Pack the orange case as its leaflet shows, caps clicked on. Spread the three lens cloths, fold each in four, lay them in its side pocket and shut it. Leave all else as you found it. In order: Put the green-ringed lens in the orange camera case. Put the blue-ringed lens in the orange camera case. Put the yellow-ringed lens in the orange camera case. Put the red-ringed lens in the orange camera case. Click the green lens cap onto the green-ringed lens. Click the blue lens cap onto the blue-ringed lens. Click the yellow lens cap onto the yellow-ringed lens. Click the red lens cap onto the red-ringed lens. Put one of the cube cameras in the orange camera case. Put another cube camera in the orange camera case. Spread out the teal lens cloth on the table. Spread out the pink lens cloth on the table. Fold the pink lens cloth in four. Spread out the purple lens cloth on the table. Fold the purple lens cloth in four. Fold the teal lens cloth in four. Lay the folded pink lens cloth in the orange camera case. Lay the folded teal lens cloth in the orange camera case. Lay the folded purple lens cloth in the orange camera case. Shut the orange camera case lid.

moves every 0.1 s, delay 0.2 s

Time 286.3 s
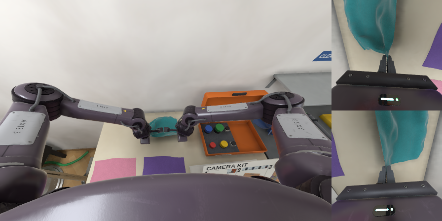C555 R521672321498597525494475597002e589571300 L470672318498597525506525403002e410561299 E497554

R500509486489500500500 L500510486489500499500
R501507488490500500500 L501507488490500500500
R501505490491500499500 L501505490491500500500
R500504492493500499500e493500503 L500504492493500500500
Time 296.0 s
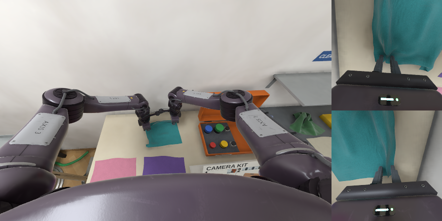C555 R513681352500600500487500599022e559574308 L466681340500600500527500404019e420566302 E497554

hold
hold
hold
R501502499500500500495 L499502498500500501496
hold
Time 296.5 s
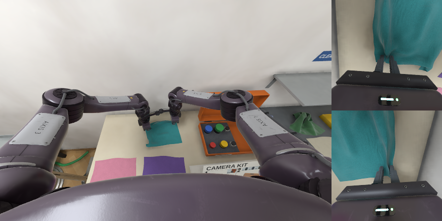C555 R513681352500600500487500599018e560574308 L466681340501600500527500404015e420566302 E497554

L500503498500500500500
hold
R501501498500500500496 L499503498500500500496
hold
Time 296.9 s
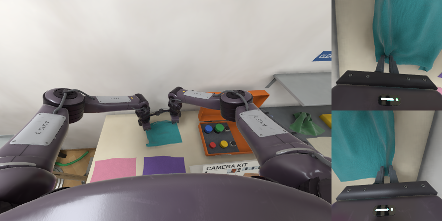C555 R513681352500600500487500599013e560574308 L466681340500600500527500404012e421566302 E497554

R501502498
hold
R501501498499500500497 L500502498500500500497
L500503498
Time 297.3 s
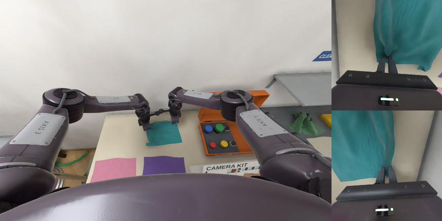C555 R513681352500600501487499599010e560574308 L466681340500600501527501404008e420566302 E497554

R501502498500500500503 L499503498500500500504
hold
R501502498500500500495 L500502498500500500495
hold
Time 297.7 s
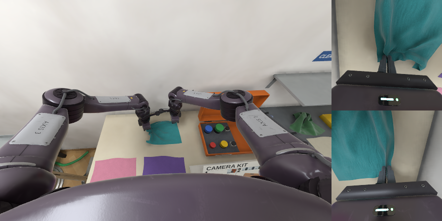C555 R513681352500600500487500599004e560574308 L466681340500600501527501404004e420566302 E497554

L500503498
hold
R501501498
hold
R501502498
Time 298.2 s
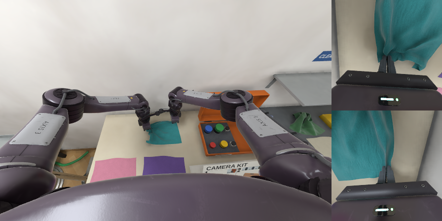C555 R513681352500600500487500599002e560574308 L466681340500600501527501404002e420566302 E497554

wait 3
R501501497 L499501498
R501499496 L499499499500501500500
R502495494500501500500 L499496499500503500500
R502490492500502500500 L499492499500505500500
R501486489500502500500 L498487499500506501500
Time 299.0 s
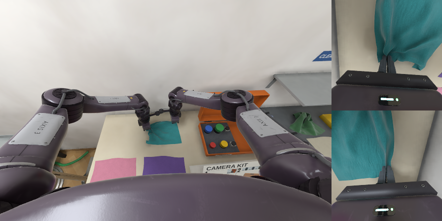C555 R513681351500600500487500599002e562573308 L466681339500600501526500403002e420565301 E497554

R501484487500502500500 L498484499499507501500
R502481485500503500500 L498481498499509500500
R502479483499503500500 L498479497500509500500
R502477482499502500500 L499477493500507500500
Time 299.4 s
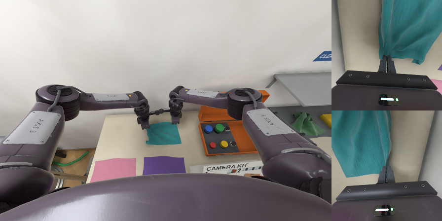C555 R514675347500600500491500600002e568570308 L465675339500600500516500401002e418561302 E497554

R502477480 L499477489500504500500
R503477479 L500478484
R502477480 L501478481e490487497
R502478480e509487500 L501477480e490486498
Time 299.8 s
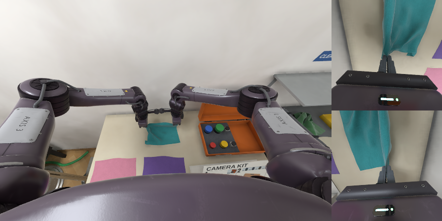C555 R515665339500600500493500600002e576567307 L465665336500600500507500400002e412555300 E497554

R502478479e506480502 L501477479e490488497
R501478480e505474503 L501478479e491489496
R502479479e505476502 L501478479
R502478479e504476501 L501477479
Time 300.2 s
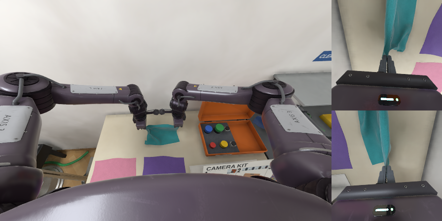C555 R515655330500600500493500600002e580558307 L465655327500600500507500400002e407548298 E497554

R502477479e504479500 L501478479
R502478480 L501478480
R502478480 L501478479
R502478480e499468499 L502478480
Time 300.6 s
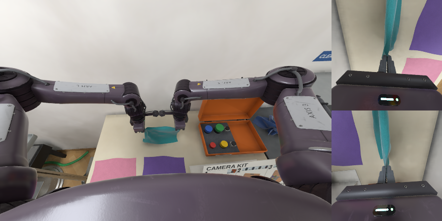C555 R516645321500600500493500600002e584549307 L466645319500600500507500400002e403543296 E497554

R502478479e496462499 L501478479
R502477479e499469497 L501477479e497486495
R502478479e501478496 L501478479e500478495
R502479481e502483495 L501479480e501474495
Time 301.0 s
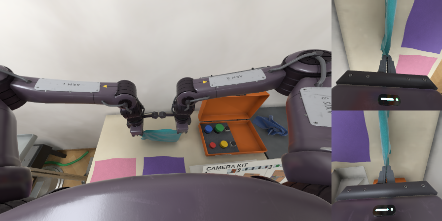C555 R517635313500600500493500600002e584536306 L466636310500600500507500400002e400538293 E497554

R502480481e501483495 L502479481e501475494
R502482483e500480495 L501482483e501482494
R502484486e500485495 L501484485
R501487488e501491496 L500487488
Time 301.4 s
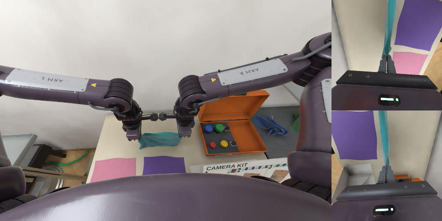C555 R517626305500600500493500600002e585527303 L467626302500600500507500400002e400528291 E497554

R501491491e501495497 L500491491
R501494494e500497498 L500494494
R500496496e499499500 L501496496
Re499501501 L501498497
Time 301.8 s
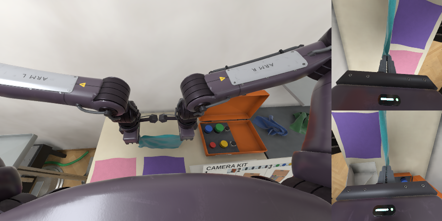C555 R518621300500600499493501600002e586524302 L467621297500600500507500400002e399525289 E497554

hold
hold
L500499499
hold
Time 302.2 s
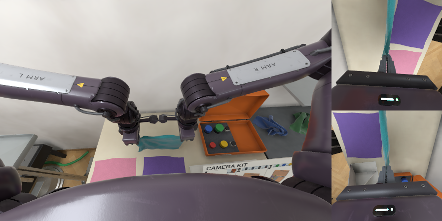C555 R518621300500600499493501600002e586524302 L467621297500600500507500400002e399525289 E497554

hold
hold
R501499499
hold
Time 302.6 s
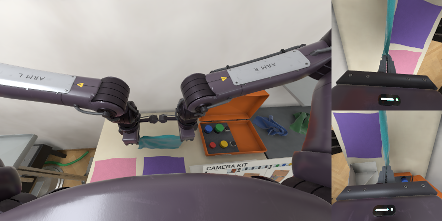C555 R518621300500600499493501600002e586524302 L467621297500600500507500400002e399525289 E497554

hold
hold
hold
hold
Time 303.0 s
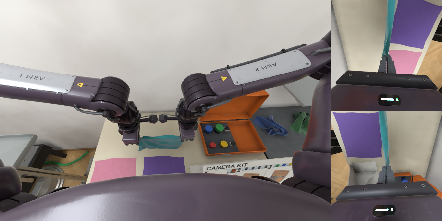C555 R518621300500600499493501600002e586524302 L467621297500600500507500400002e399525289 E497554

hold
hold
hold
R500501498 L500501499
R500503498 L500503498
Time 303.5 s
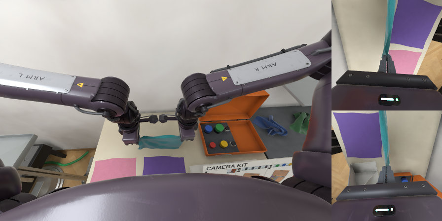C555 R518621300500600499493501600002e586524302 L467621297500600500507500400002e399525289 E497554

R500506497 L500506497500501500500
R501509496501501499500 L500509496
R501512495 L500512495
R501515495 L500515495
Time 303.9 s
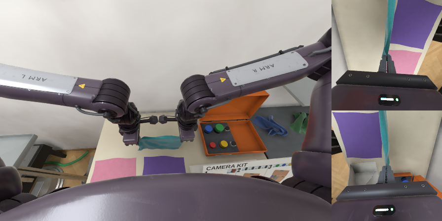C555 R518623299500600499494501600002e585526303 L467623296500600500506500400002e399527290 E497554

R501519495 L500519495
R501521498 L500520498
R501520505 L500520506
R499519513 L499519513
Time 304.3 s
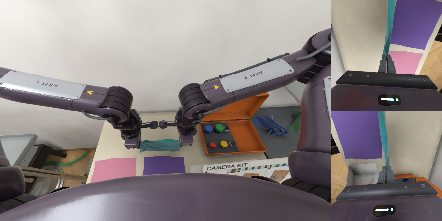C555 R518630298501600500494500600002e583531305 L467631295500600500506500400002e401532293 E497554

R499518518 L499518517
R499518520 L498518520
R500518520e496507503 L499517520
R500517520e495506503 L499517520e506507505
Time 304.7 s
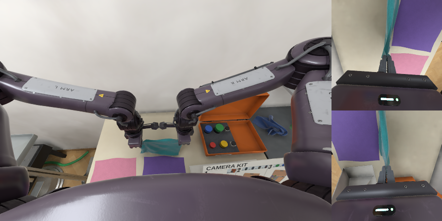C555 R518639304501600500494500600002e582536307 L467639301500600499506499400002e402537295 E497554

R499516520 L499517520e508507506
R499517520 L499517520e508508506
R499518520 L499517520
R499518520 L498517520
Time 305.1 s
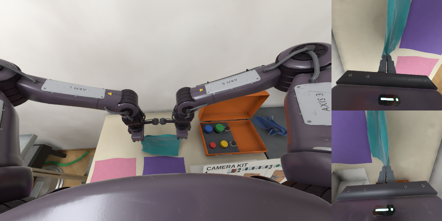C555 R517647313501600500494500600002e579539308 L466647311500600499506499400002e405540297 E497554

R499517520 L498517520
R499517520 L499517519
R500517520 L499517519
R500517520 L499517520
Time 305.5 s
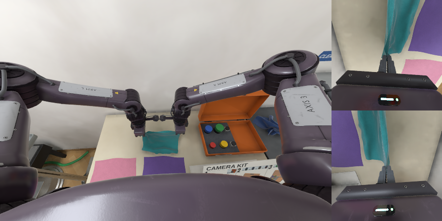C555 R517655323501600500494500600002e575544310 L465656320500600499506499400002e409545299 E497554

R499517520 L499517520
R499517520 L499517520
R499517520 L498518520
R499517520e485511502 L499517519e516510505
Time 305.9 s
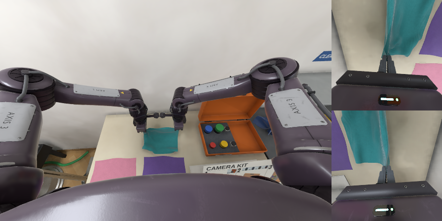C555 R516664332501600500494500600002e570550311 L465664329500600499506499400002e413550301 E497554

R500517515e486510501 L499517516
R500516511 L499517511
R500516504 L499516503
R500515499 L500514498
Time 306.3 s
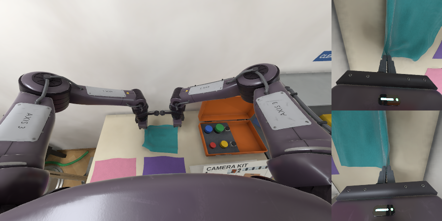C555 R516671340501600500494500600002e565555311 L465672337500600499506499400002e419555303 E497554

R501513495 L501512496
R501509495 L500509496
R501506496 L500506496
R501504498 L500504497
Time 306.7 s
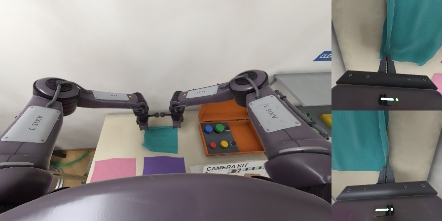C555 R516678340501600500494500600002e563559311 L465678337500600500506500400002e421559303 E497554

hold
hold
hold
hold
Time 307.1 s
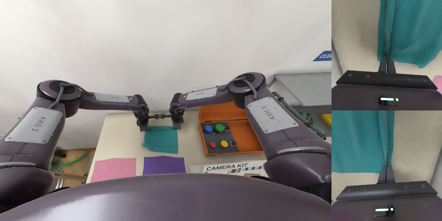C555 R516679340501600500494500600002e563560311 L465680337500600500506500400002e421560303 E497554

R501500499 L500500499
hold
R500501499 L500501499
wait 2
R501500499500500500510 L500500499501500500510
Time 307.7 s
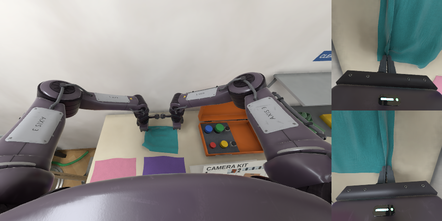C555 R516680340501600500494500600002e563560311 L465680337500600500506500400002e421560303 E497554

R501500499500500500507 L500500499500500500507
hold
hold
L500500499501500500497
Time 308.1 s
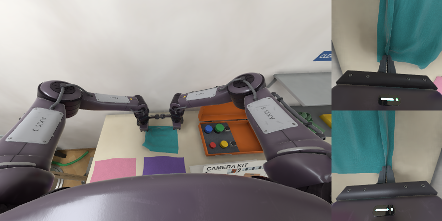C555 R516680340501600500494500600002e563560311 L465680337500600500506500400006e421560303 E497554

hold
R500498498500500500497 L500501499
R500499498
R500501499501500501506 L500501499
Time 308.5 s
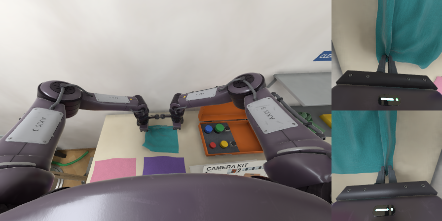C555 R516680340501600500494500600003e563560311 L465680337500600500506500400007e421560303 E497554

L500502499
R500500500500500500500
R500500500
R500500500500500500506 L500502499500500500506
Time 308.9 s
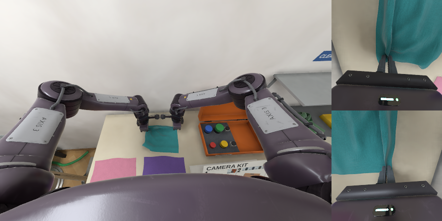C555 R516680340500600501494499600007e563560311 L465681337500600500506500400007e421560303 E497554

R500501501 L500502501
R500501503500500500505 L500502502500500500511
R500501503 L500502503
R501501503500500500506 L500502503500501500517
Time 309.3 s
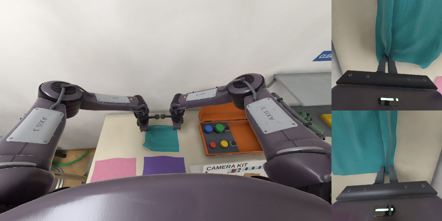C555 R516681341500600500494500600017e563561311 L465681338500600500506500400007e421561303 E497554

R501501503 L500502502
R500501503500500500505 L500502502500500500505
R500501503 L500502503
R500501503500500500506 L500502503500500500505
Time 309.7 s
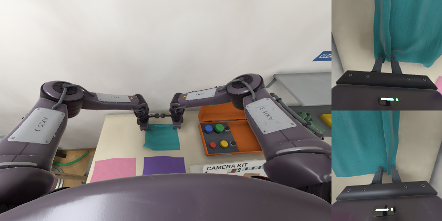C555 R516681342500600501494499600028e562561311 L464681339500600500505500400028e422561303 E497554

R500501503 L499502503
R500501503500500500506 L500502503501500500505
R501501503 L500502503
R501501503500500499505 L500501502500500500505
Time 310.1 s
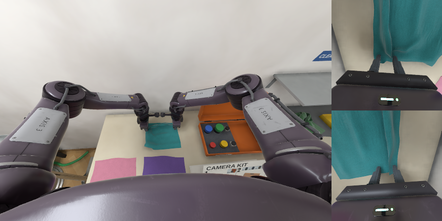C555 R515681344500600501494499600039e561561311 L464681341500600500506500400039e423561304 E497554

R500501503 L500502503
R500501502499500500506 L500502503501500500505
R500501502 L500501503501500500500
R500501503 L500502502
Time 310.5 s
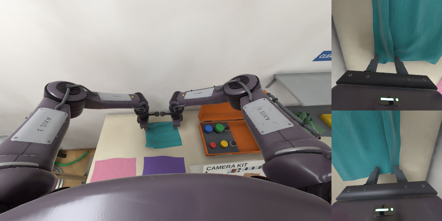C555 R515681346501600501494499600050e560561311 L464681343500600500506500400049e424561304 E497554

R500502503 L500502503
R501502502 L500502503
hold
hold
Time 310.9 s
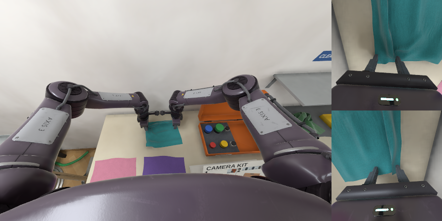C555 R515681348500600500494500600050e559562311 L464681344500600500506500400050e425562304 E497554

R500501499
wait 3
R501499499 L500500499
R501497499 L500497499
R500492498 L500492499
R501486498 L499485498
